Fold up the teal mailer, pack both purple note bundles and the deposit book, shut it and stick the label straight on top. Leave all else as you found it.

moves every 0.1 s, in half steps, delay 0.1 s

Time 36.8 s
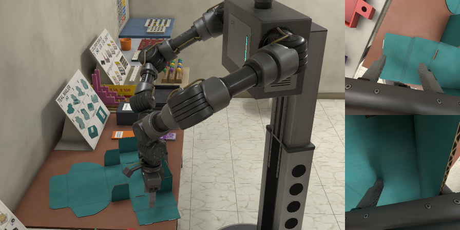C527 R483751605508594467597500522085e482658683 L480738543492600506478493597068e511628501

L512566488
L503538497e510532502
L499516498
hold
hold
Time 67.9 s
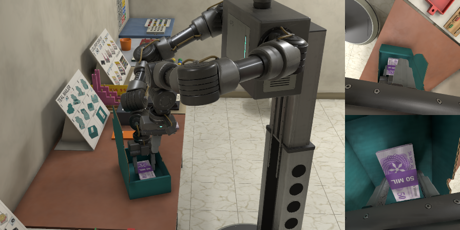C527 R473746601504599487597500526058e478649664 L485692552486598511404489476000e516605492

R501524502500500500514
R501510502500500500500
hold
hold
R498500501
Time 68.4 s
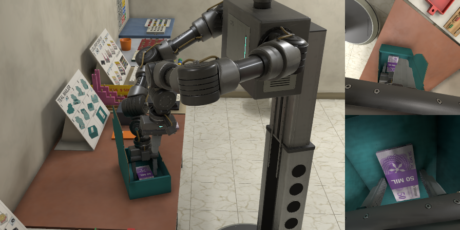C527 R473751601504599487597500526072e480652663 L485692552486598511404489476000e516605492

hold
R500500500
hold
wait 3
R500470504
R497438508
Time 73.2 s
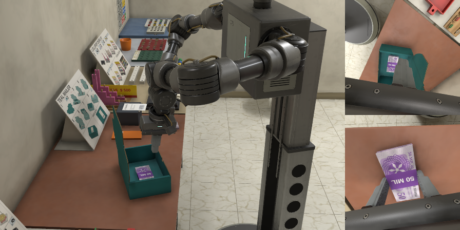C527 R494752705486599499511500401058e515643755 L485691552486598511404489476000e516605492

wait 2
R502470495
R503438483500498500500
R495416456500480500500
R485416423500458500500
R472426396500432500500
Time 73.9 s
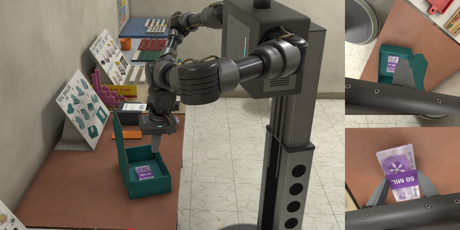C527 R494742701486599498516500401058e514639756 L485691553486598511404489476000e516605492

R463440381500414500500
R459448373502404499500e404498410
R460454371502400499500e403494399
R464464369502402499500e410494390
R469476365500402500500e421502382
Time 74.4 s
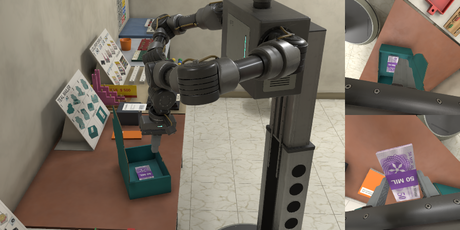C527 R486727673491599489577500436058e494638738 L485691552486598511404489476000e516605492

R473486360500402500500e428502372
R478494361500406500500e438502366
R478498361500422500500e449500361
R479500360498442501500e462500359
R479500360498468501500
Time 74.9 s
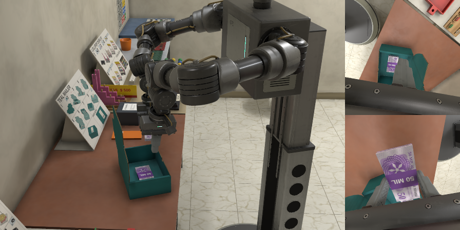C527 R479724639502599487599500511058e477638706 L485691552486598511404489476000e516605492

R480504362
R482522370
R483548387
R488578426
R494594468
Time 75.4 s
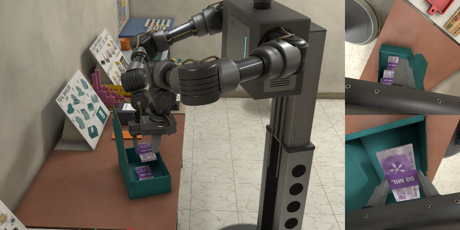C527 R474729606504599487597499525058e474641672 L485691552486598511404489476000e516605492

R498588496
R500566504
R500542504
R501526502500500500514
hold
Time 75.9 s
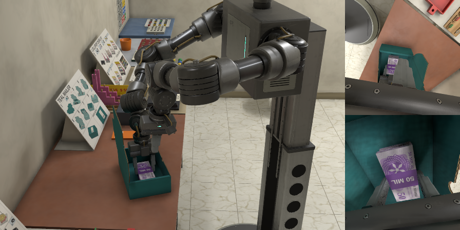C527 R473747601504599486597500525058e480652665 L485691553486598511404489476000e516605492

hold
hold
hold
hold
hold
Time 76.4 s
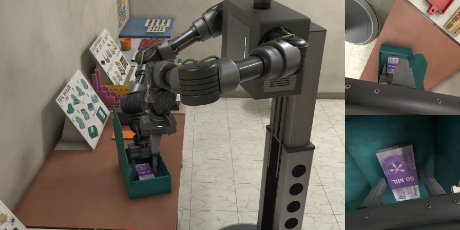C527 R473748601504599486597500525072e480653665 L485691552486598511404489476000e516605492

R500470504e486474509
R498438510e478460519
R493404519e470444531
R492392530
R479408560500502500500
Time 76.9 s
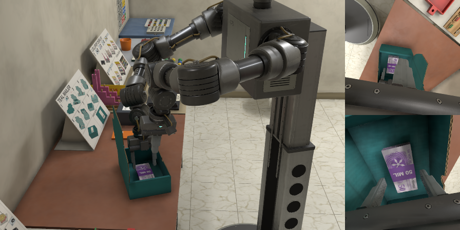C527 R472738603504599486597500525072e477646669 L485692552486598511404489476000e516605492

R470440593500512500504
R463474612502542499500
R461492612499574498509
R462502614499592498500e516506607
R461502612500598500504e520502601
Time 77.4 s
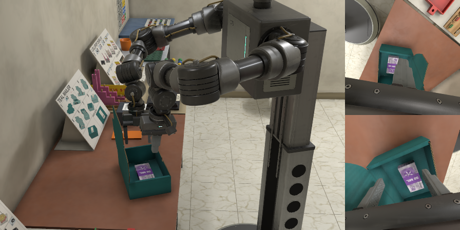C527 R465724624500599486600500499081e474639691 L485692552486598511404489476000e516605492

R464504609502598499500e523502588
R464508609500598500504e527504582
R467518610500596500500
R469528609500596500504
R472540606500596500500
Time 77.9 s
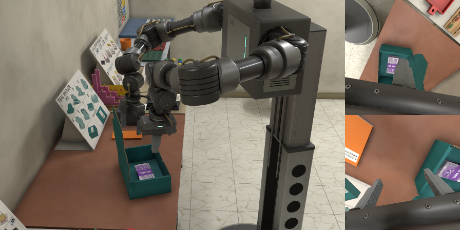C527 R456726652489599491566500424089e480640714 L485691552486598511404489476000e516605492

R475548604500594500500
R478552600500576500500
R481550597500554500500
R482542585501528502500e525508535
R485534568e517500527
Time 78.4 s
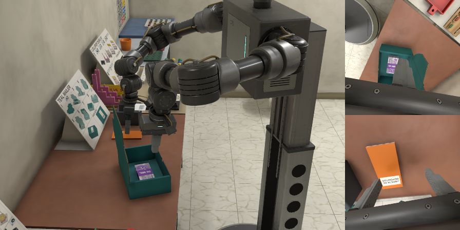C527 R450737678487599499501500400093e489645726 L485691552486598511404489476000e516605492

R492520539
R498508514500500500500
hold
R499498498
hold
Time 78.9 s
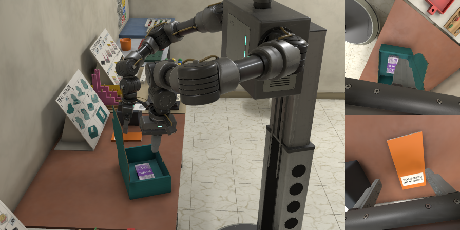C527 R448742687486599500496500400093e491645730 L485691552486598511404489476000e516605492

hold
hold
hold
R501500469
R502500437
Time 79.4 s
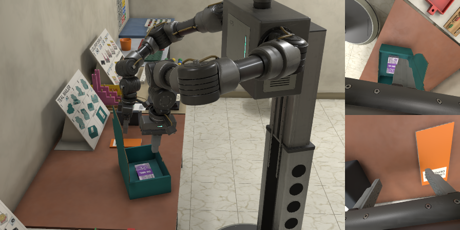C527 R448742687486599500496500400093e491645730 L485691552486598511404489476000e516605492

R501498420
R500498429
R500500456
hold
R502500499
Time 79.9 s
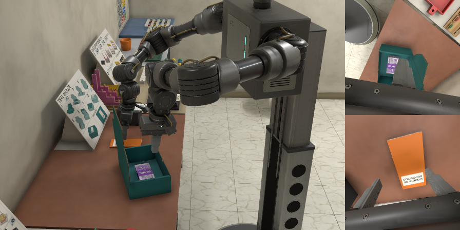C527 R448742672486599501496500400093e487648720 L485692552486598511404489476000e516605492

hold
hold
R501514482
R501528469
R501540473
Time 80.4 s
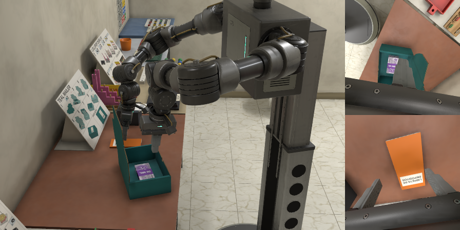C527 R448743671486599500496500400093e486649719 L485691552486598511404489476000e516605492

R500542491500500500497
R500536500
R501524502
hold
hold
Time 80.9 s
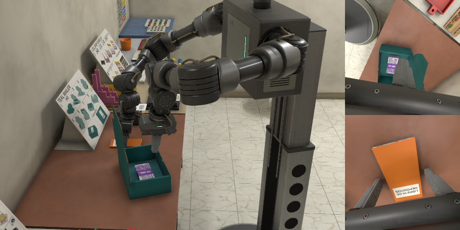C527 R448752668486599500496500400090e487654714 L485691552486598511404489476000e516605492

hold
R502500499500500500470
hold
R500500500
hold
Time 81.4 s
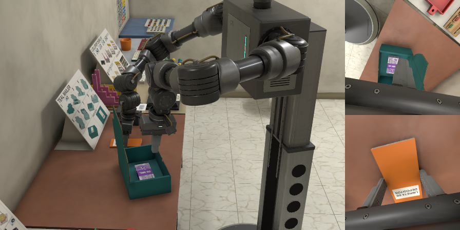C527 R449752668486599500496500400069e487654714 L485691552486598511404489476000e516605492

hold
R500500500
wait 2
R505468497e493480508
R512434492500496500500
R521410484500468500500
R532408474500436500500
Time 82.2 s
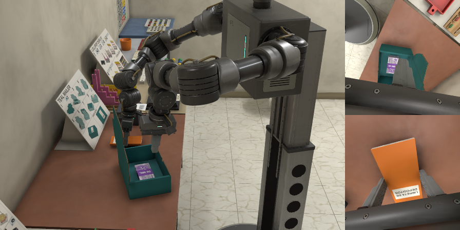C527 R449746667486599500497500400069e486651716 L485691552486598511404489476000e516605492

R541412464500414500500
R546422452502402499500
R544440433502396499500e475462479
R539460416500396500500e469472457
R533480404499396498500
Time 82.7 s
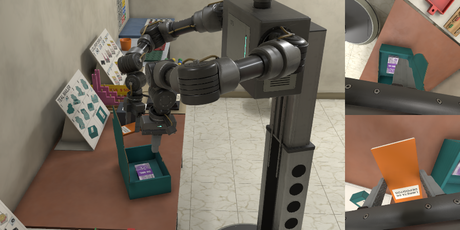C527 R459726657489599491563500422069e482640719 L485691553486598511404489476000e516605492

R528494399501398497500
R526498398500398500500
R524500399500402500500
R526500393500420500500
R528502388500444500500e486498388
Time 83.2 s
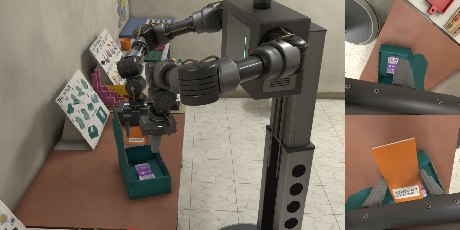C527 R466724632500599486600500500069e475639699 L485691552486598511404489476000e516605492

R530510378498472501500e495504383
R529524377498490501500
R523560406
R512588446
R504590480
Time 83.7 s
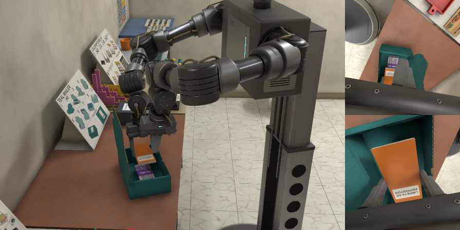C527 R472730604504599487597499526069e475642670 L485692552486598511404489476000e516605492

R501570497
R499544503
R501524502501500502514
R500510500
hold
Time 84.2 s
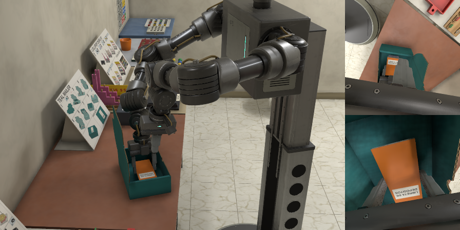C527 R473745601504599486597500525069e479651665 L485691553486598511404489476000e516605492

hold
hold
hold
hold
hold
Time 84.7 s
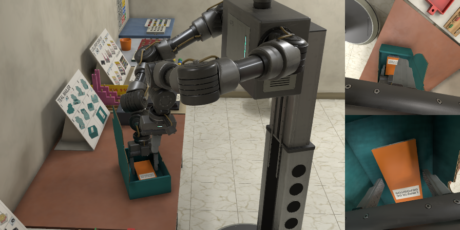C527 R473746601503599487597500525083e480651665 L485691552486598511404489476000e516605492

R500470504
R498438510 L497496503
R496410515497500497500 L483480516
R495402522492500497490e471444553 L466462531499500498500
R486412546489500494500 L448444546
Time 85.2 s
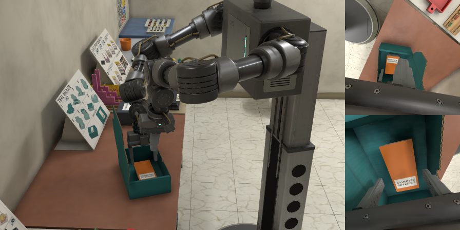C527 R472733603504599485597500525083e476646669 L483689554486598511404489476000e515604493

R475430571483500492474 L437434555497500497500e461430569
R469460591482502490500 L435432559e462428579
R465478602481502491481 L432438562e464440585
R465488606481500491500 L431456569497498499500e462468590
R463490605481500493483 L429476575497498499500e459484602
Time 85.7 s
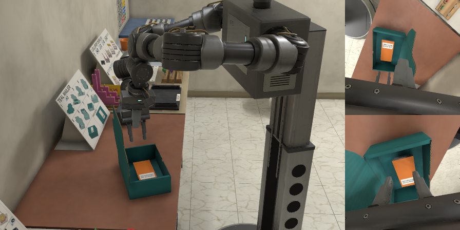C527 R466720623509595471597498524041e474638696 L467674568488599509403491476000e507590509

R462490603483500492500 L430494576497500499500
R459488602483500492483 L435506574497500499500
R449478590481500491500 L455524556
R435464569481502493488 L476534533498500501500
R422454531487502495500 L492534510499500503500
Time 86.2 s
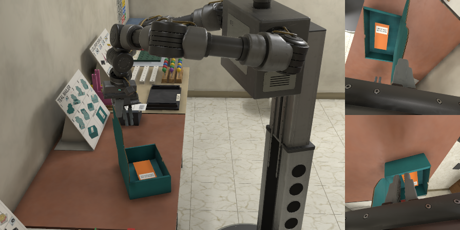C527 R455716648515589457597496525003e482635721 L453675585490599506403492475000e498590534

R419452496 L498524501500500504500
R434464471499500498500 L510514498501500506500
R453478464 L521510502499500507500
R476492476500500500500 L530514504497500508500
L536518506494500511500
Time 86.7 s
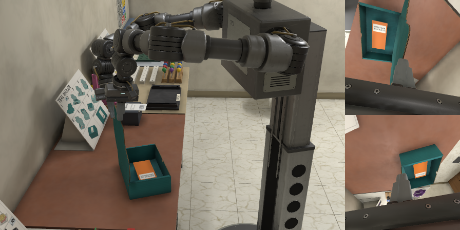C527 R439707646517586453597495525000e477629713 L454678587485599506404487476000e497593535

R497500499 L541528508495500513500
L541538508494500516500
L541552508496500515500
L536566506495500513500
L525572502497500512500e492538512
